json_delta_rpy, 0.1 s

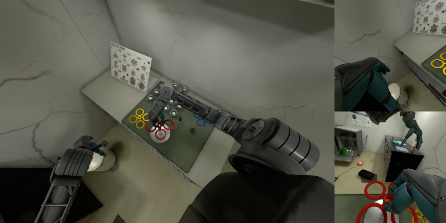R 392 -195 1030, -33 12 -94, 33 94 0, 13, tips 15 25 124, 16 60 126, 6 44 63, -10 43 56. L 527 102 1107, 0 0 -100, -100 0 0, 96, tips 15 12 123, 21 -106 124, 4 -106 125, -13 -107 122. Base. Camera 201 -48 1673, 29 -35 -89, -76 -65 0

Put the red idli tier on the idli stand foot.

{"right": {"position": {"x": 1.1, "y": 0.4, "z": -1.0}, "grip": 0.00}}
